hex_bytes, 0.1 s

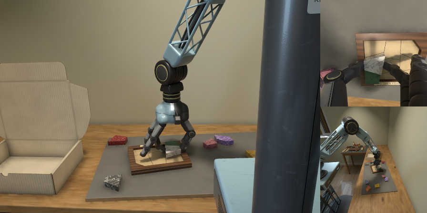R 22 489 962, -1 100 0, -99 -1 -10, 48, tips 0 -37 175, 30 108 171, 0 34 178, -30 96 176. Base. Camera 544, -2 33 94, 100 5 0

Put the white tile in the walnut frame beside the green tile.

8008007F3800800800B0F8007D9800800800800800842800800800800800800800
